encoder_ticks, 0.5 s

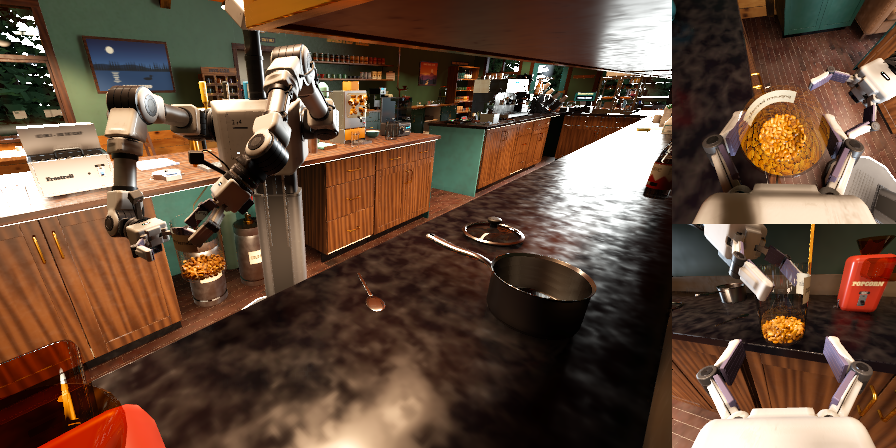R joints 108 -3 84 120 -76 20, 704 -38 127, 50 86 -4, 86 -50 0, 96. L joints 122 -8 71 76 -43 72, 752 32 181, 38 -66 -64, -87 -50 0, 89. Torso joints 735. Camera 1312 348 434, -92 -5 -39, -5 100 -2
3276,2014,3008,3419,1180,2277,96,3436,1956,2854,2907,1560,2869,89,735

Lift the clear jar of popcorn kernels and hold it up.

3241,1951,2901,3460,1229,2335,96,3438,1956,2856,2907,1560,2868,79,735
